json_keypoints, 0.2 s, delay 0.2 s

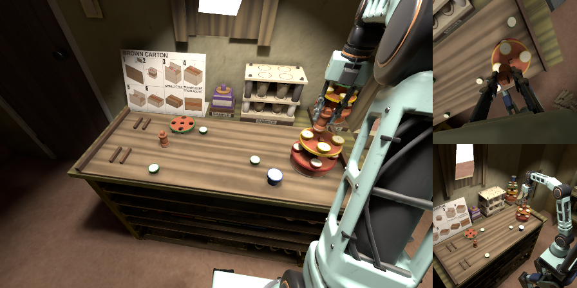R 529 -129 246, 0 0 -100, -29 -96 0, 34. Base. Head 8 45. Camera 0 146 605, 70 10 -71, 14 -99 0
{"arm": {"points": [528.5, -128.9, 366.0, 536.5, -103.3, 245.9, 520.9, -155.2, 246.0]}, "base": [0.0, 0.0, 0.000], "head": [0.136, 0.786]}

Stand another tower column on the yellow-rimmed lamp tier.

{"arm": {"points": [527.9, -153.1, 345.5, 535.1, -132.9, 225.4, 521.5, -174.5, 225.6]}, "head": [0.137, 0.788]}
